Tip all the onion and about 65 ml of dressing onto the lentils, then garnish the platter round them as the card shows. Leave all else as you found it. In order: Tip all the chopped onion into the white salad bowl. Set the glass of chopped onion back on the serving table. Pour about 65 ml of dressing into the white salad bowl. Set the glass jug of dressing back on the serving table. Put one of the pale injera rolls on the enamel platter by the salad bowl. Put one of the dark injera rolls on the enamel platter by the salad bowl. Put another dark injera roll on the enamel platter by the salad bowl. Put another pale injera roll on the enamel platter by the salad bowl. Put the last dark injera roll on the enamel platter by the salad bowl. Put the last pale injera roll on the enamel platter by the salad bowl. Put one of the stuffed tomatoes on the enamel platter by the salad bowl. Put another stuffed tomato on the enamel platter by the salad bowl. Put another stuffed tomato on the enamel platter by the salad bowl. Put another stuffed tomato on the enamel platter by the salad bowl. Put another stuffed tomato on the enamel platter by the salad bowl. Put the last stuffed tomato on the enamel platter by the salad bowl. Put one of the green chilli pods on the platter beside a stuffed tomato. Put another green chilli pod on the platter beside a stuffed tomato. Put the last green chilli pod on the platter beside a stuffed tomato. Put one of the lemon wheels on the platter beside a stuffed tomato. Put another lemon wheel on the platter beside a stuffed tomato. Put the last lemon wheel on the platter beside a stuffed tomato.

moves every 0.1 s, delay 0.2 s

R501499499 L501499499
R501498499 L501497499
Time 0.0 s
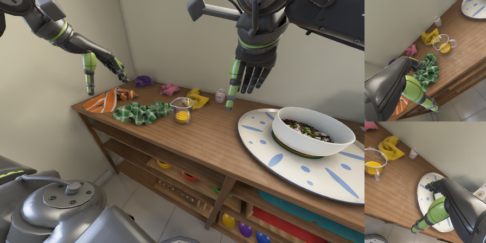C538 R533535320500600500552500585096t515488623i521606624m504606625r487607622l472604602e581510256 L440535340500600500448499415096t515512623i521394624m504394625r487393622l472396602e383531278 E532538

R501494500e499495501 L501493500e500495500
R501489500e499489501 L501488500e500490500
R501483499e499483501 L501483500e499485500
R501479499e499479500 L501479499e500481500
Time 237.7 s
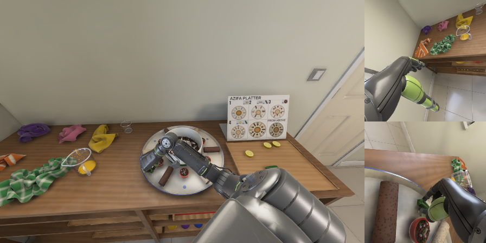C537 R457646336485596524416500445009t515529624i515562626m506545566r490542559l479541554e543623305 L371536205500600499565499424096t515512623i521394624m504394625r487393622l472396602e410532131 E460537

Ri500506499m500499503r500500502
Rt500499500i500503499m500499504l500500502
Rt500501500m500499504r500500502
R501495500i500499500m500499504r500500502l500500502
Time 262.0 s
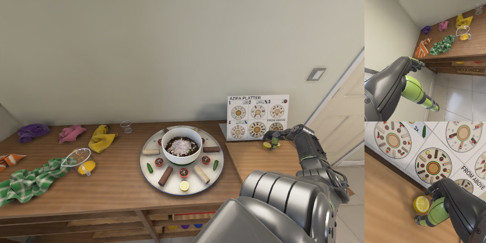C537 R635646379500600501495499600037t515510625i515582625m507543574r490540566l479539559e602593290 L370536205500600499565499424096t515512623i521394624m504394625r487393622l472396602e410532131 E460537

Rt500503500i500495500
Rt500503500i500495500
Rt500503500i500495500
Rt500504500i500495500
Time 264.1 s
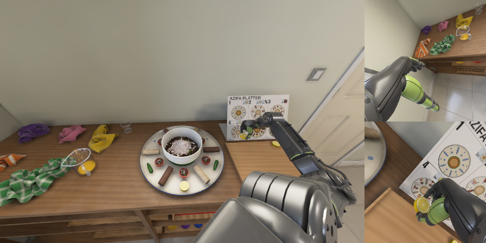C537 R586631388500600500481500598025t515517624i514571625m506544565r490541558l478541552e602592291 L370536205500600499565499424096t515512623i521394624m504394625r487393622l472396602e410532131 E460537

R445502509500495500500
R445504510500496501500
R446506510500496501500
R447508509501495500500
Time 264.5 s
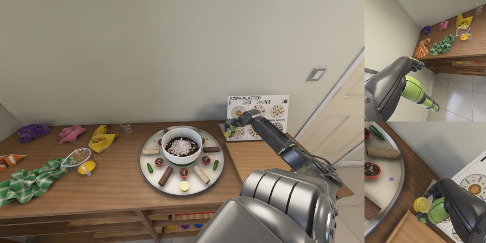C537 R563632392500600500475500597025t515517624i514571625m506544564r490542557l478541552e599590300 L370536205500600499565499424096t515512623i521394624m504394625r487393622l472396602e410532131 E460537

R452512508501496500500
R465520506500497500500
R480525503
R492525501
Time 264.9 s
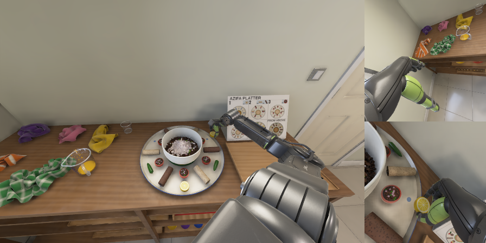C537 R544637395501600500470500595025t515517624i514571625m506544564r490542557l478541552e593589309 L370536205500600499565499424096t515512623i521394624m504394625r487393622l472396602e410532131 E460537

R498518500
R500509499
hold
hold
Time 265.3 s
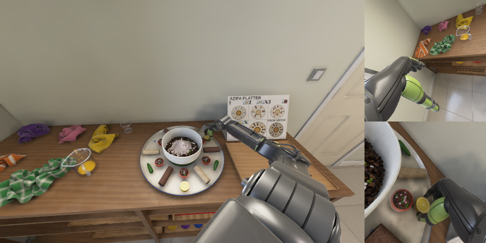C537 R541646396500600500469500595025t515517624i514571625m506544564r490542557l478541552e590593309 L370536205500600499565499424096t515512623i521394624m504394625r487393622l472396602e410532130 E460537

hold
Rt499505500i501495500
Rt500501500i500499500
Rt500498500i500502500
Rt501496500i500504500
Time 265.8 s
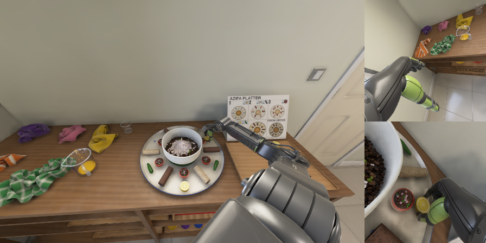C537 R541646396500600500469500595026t515517624i515571625m506544564r490542557l478541552e590593309 L370536205500600499565499424096t515512623i521394624m504394625r487393622l472396602e410532131 E460537

Rt500492500i500510500m500500502r500500501l500499501
Rt500492500i500511500m500499505r500498503l501498503
Rt500496500m500500506r500499506l500499503
R500499500m500500506
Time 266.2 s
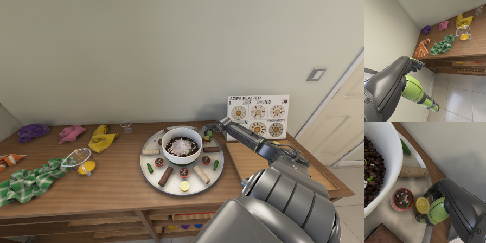C537 R541646396500600500469500595037t515510625i514581626m506544566r490541559l478540553e590593309 L370536205500600499565499424096t515512623i521394624m504394625r487393622l472396602e410532131 E460537

Rm500500505r500500504l500500502
hold
R500495500m500500502r500500502l501500502
R500486500r500500502
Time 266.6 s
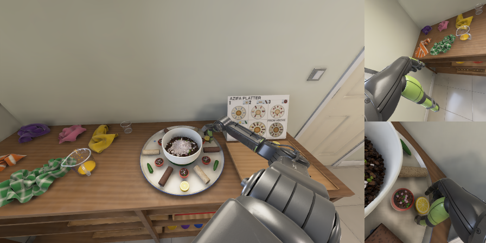C537 R541646396500600500469500595040t515509625i514584625m506544573r490540564l478540557e590593309 L370536205500600499565499424096t515512623i521394624m504394625r487393622l472396602e410532131 E460537

R505476499500501500500m500500501l500500502
R516468498500503501500
R529466496500506500500
R541471494500508500500l501499501
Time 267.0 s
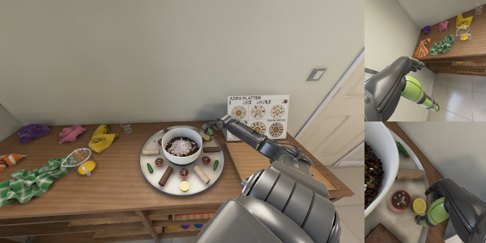C537 R543639395500600500470500595040t515509625i514584625m506544574r490540566l478540558e594588309 L370536205500600499565499424096t515512623i521394624m504394625r487393622l472396602e410532130 E460537

R548478493500510500500
R551484493500511500500
R552487493500511500500
R553490493499511500500
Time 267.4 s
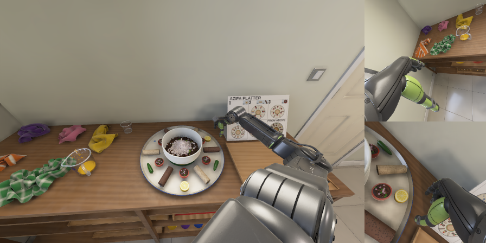C537 R561628393500600501483499598040t515509625i514584625m506544574r490540566l479539559e600588300 L370536205500600499565499424096t515512623i521394624m504394625r487393622l472396602e410532131 E460537

R553493494499511499500
R553495494500511499500
R553497493500511499500
R553499493500511499500
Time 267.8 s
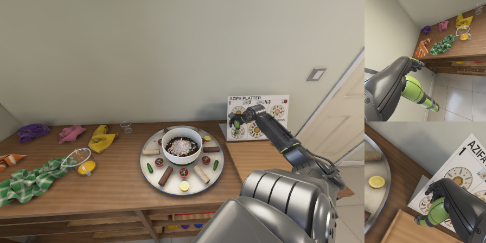C537 R586624390500600501501499600040t515509625i514584625m506544574r490540566l479539559e602591293 L370536205500600499565499424096t515512623i521394624m504394625r487393622l472396602e410532131 E460537

R553500494500511500500
R553501494500511500500
R552503493500511499500e504496496
R552505493500511499500e504495498
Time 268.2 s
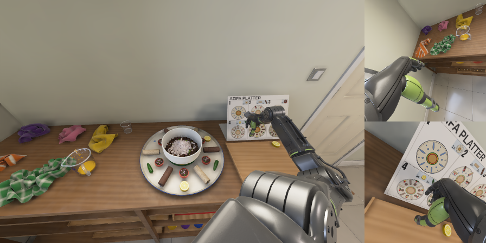C537 R607624388499600500515500599040t515509625i514584625m506544574r490540566l479539560e603592290 L370536205500600499565499424096t515512623i521394624m504394625r487393622l472396602e410532131 E460537

R552507494500511499500e503495501
R551509494500511499500
R550511494500511499500
R548513494500510500500
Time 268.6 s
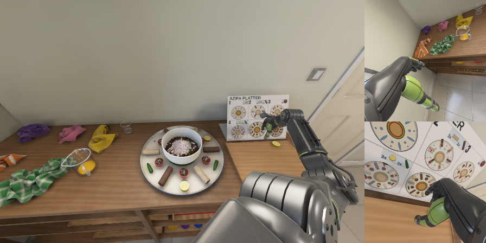C537 R633627384500600500533500594040t515509625i514584625m506544574r490540566l479539560e604589290 L370535205500600499565499424096t515512623i521394624m504394625r487393622l472396602e410532131 E460537

R540514495500509499500
R525515498500506499500
R511513500
R502507500
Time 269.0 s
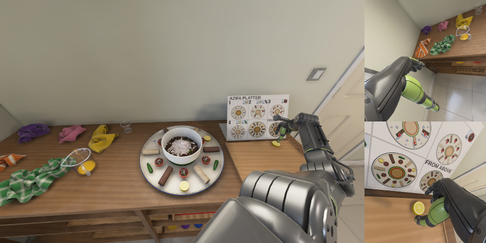C537 R650634382499600500545500589040t515509625i514584625m506544574r490540566l479539560e603587295 L370535205500600499565499424096t515512623i521394624m504394625r487393622l472396602e410532131 E460537

hold
hold
hold
hold
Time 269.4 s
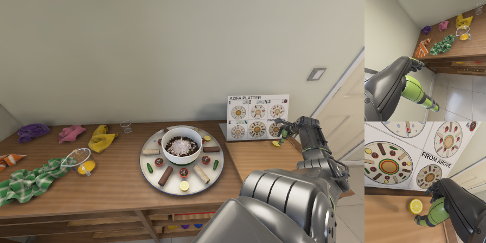C537 R651636382500600500545500589040t515509625i514584625m506544574r490540566l479539560e603587295 L370535205500600499565499424096t515512623i521394624m504394625r487393622l472396602e410532131 E460537

R499508500
R499518501
R499522500
R499519501
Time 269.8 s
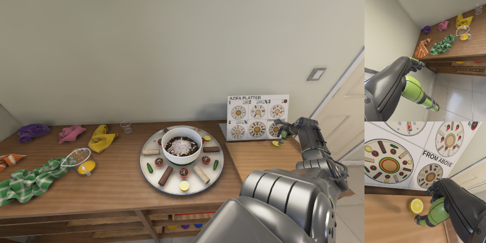C537 R651640382500600500545500589040t515509625i514584625m506544574r490540566l479539560e602588296 L370535205500600499565499424096t515512623i521394624m504394625r487393622l472396602e410532131 E460537

R499511500
hold
hold
hold
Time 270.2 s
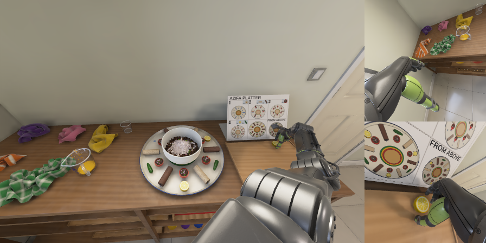C537 R651645382500600500545500589040t515509625i514584625m506544574r490540566l479539560e600590297 L370535205500600499565499424096t515512623i521394624m504394625r487393622l472396602e410532131 E460537

hold
R499500500t500504500i501495500
hold
R498500500t500504500i500495500
Rt500504500i500495500
Ri500495500
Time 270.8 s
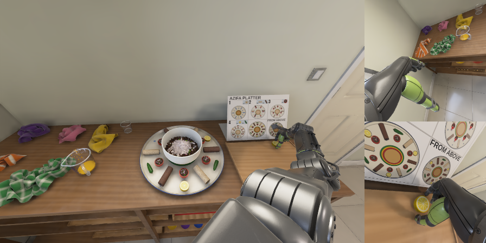C537 R650646382500600500545500589034t515512625i515580625m506544574r490540566l479539560e600590297 L370535205500600499565499424096t515512623i521394624m504394625r487393622l472396602e410532131 E460537

Rt500503500i500495500
Rt500504500i500495500
Rt500504500i500495500
Rt500500499i500499500
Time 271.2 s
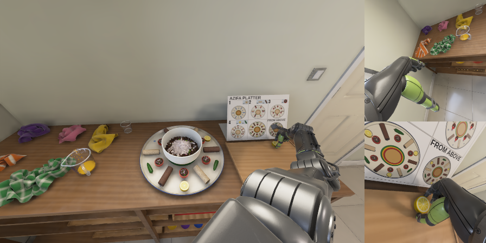C537 R650646382500600500545500589029t515515625i515575625m506544574r490540566l479539560e600590297 L370535205500600499565499424096t515512623i521394624m504394625r487393622l472396602e410532131 E460537

R499497500t500504499i500495499m500500499r500500499l500500499
R499488500t501507499i501493499m500500497r500500497l500500497
R497477501501500499500l501500497
R486468501502500499500t501508500i501493499m500500497r500500497
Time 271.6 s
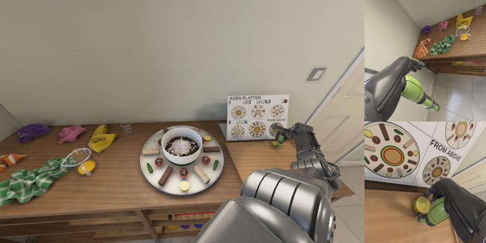C537 R650643382500600500545500589026t515517624i515573625m506544572r490540564l479539558e601590296 L370535205500600499565499424096t515512623i521394624m504394625r487393622l472396602e410532131 E460537

R472465500503499498500i500493499m500500497r500500497l501501498
R458469500504499498500t500508499m500500497l500500498
R449476501505498498500i500492499m500500497r500500497l500500498
R446481502505498497500t500507499m500500497r500500497l500501498e499511481
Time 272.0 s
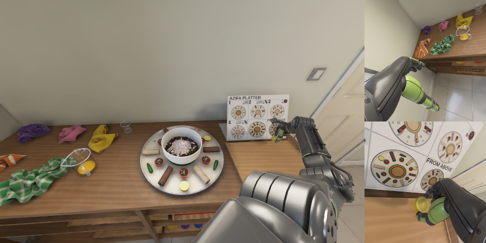C537 R640631383502600505544495590025t515518625i515572625m506544569r490540562l479540555e603592288 L370535205500600499565499424096t515512623i521394624m504394625r487393622l472396602e410532131 E460537

R445482502505498497500e499509486
R444483502504498498500m500500497r500501498l500501499
R445485502504497499500
R444486503504497499500
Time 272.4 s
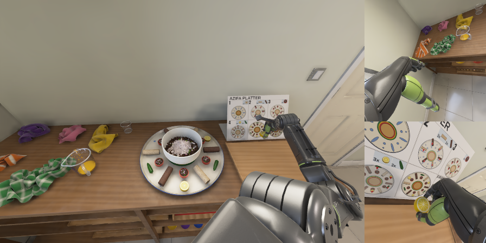C537 R618623383507599512542486590025t515518624i515572626m506544566r490540559l479540553e603597281 L370535205500600499565499424096t515512623i521394624m504394625r487393622l472396602e410532131 E460537

R444489503503498500500m500501500r500501499l500501499
R444490503503498500500
R444492503502497500500e496500512
R444494502502497501500e496498515
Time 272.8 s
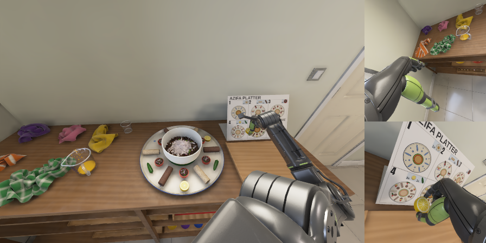C537 R594618384508598518538480590025t515518624i515572626m506544565r490541558l478541552e600600283 L370535205500600499565499424096t515512623i521394624m504394625r487393622l472396602e410532131 E460537

R445495503
R445496503501498502500
R444496503501497502500
R444498502500497502500
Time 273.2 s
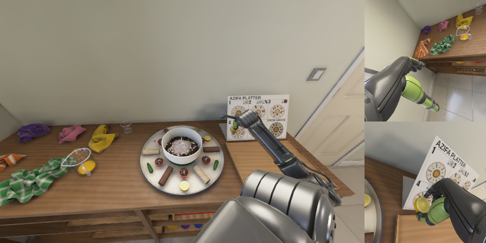C537 R570616385506598521536479591025t515518624i515572626m506545565r490541558l478541552e598599292 L370535205500600499565499424096t515512623i521394624m504394625r487393622l472396602e410532131 E460537

R445499502500497503500e489491529
R445500503500497503500
R445500503500497503500
R445500503
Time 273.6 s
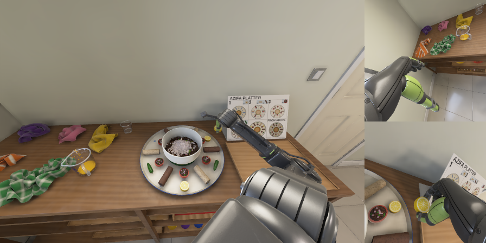C537 R546616386502598522533479592025t515518624i515572626m506545565r490541558l478541552e593596304 L370536205500600499565499424096t515512623i521394624m504394625r487393622l472396602e410532131 E460537

R445500502499498502500
R444500502498497502500
R444500502498497502500
R444500503498497502500
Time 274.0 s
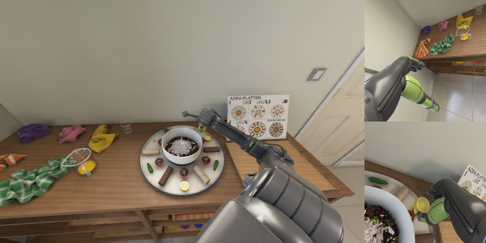C537 R522616387499598520530481593025t515518624i515572626m506545565r490541558l478541552e579598317 L370536205500600499565499424096t515512623i521394624m504394625r487393622l472396602e410532131 E460537

R444500503498497501500
R444499502498497501500
R445500502497498500500
R445500503496498500500
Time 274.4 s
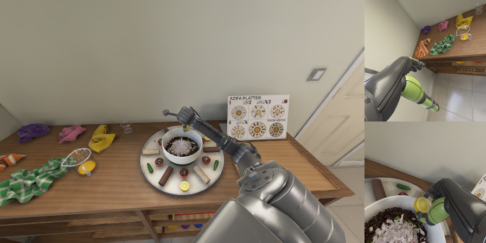C537 R495616388496599516527485595025t515518624i515572626m506545565r490541558l478541552e557603324 L371536205500600499565499424096t515512623i521394624m504394625r487393622l472396602e411532130 E460537

R445500503495498499500
R446501503494498499500
R446503503494497499500t499507499i502492498r500501500
R448508503495497499500
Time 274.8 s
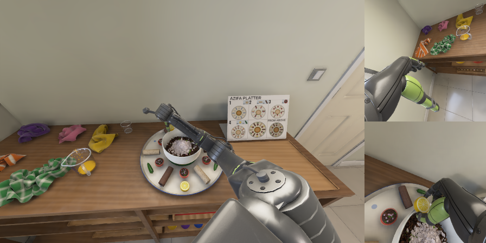C537 R471617389498600507524493597025t515518624i515572626m506545565r490541558l478541552e533601328 L371536205500600499565499424096t515512623i521394624m504394625r487393622l472396602e411532130 E460537

R452517502495498499500
R465532501496499499500
R480544501e482503492
R493547501
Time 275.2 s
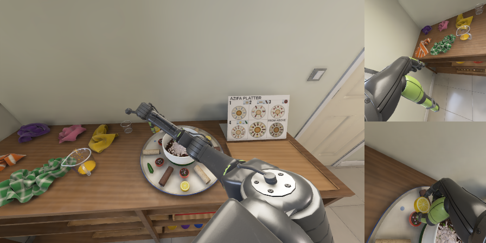C537 R454625390500600501521499598025t514517624i516572625m506545565r490542558l478541552e513596327 L371536205500600499565499424096t515512623i521394624m504394625r487393622l472396602e411532130 E460537

R500542500500500501500
R502533500
R502522500t502507499i500493499
R502511500
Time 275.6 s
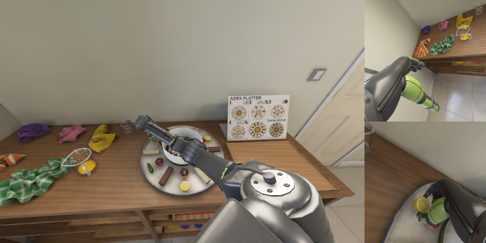C537 R451644390500600500521500598025t514517624i516572625m506545565r490542558l478541552e511600323 L371536205500600499565499424096t515512623i521394624m504394625r487393622l472396602e411532130 E460537

hold
hold
hold
hold
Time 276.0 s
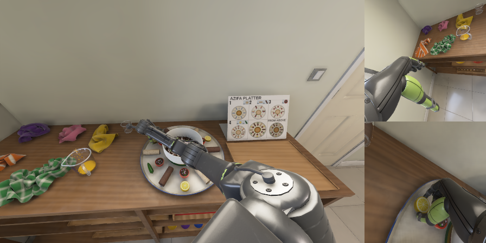C537 R452646390500600500521500598026t515517624i515572625m506545565r490542558l478541552e511601323 L371536205500600499565499424096t515512623i521394624m504394625r487393622l472396602e411532130 E460537

hold
R503499499
hold
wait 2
Rt500504500i500496500
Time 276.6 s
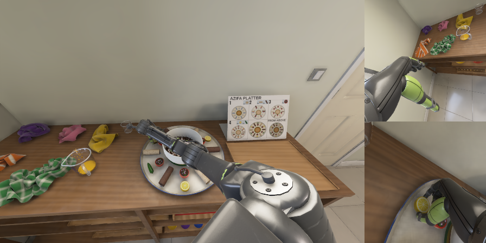C537 R452646390500600500521500598026t515517624i515572625m506545565r490542558l478541552e512601323 L371536205500600499565499424096t515512623i521394624m504394625r487393622l472396602e411532130 E460537

Rt500501500i500499500
Rt500498500i500502500
Rt500496500i500504500
Rt500491500i500511500m500500502r500499502l500499501
Rt500480500i500522500m500499505r500498503
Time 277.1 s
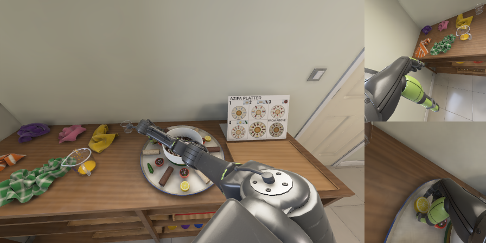C537 R452646390500600500521500598029t515515624i515574625m506545565r490542558l478541552e512601323 L371536205500600499565499424096t515512623i521394624m504394625r487393622l472396602e411532130 E460537

Rt500480500i500523500m500500506r500497504l501498503
Rm500500506r500498503l501498504
Rm500500504r500500502l501498503
Rm500499503r500500502l501499503
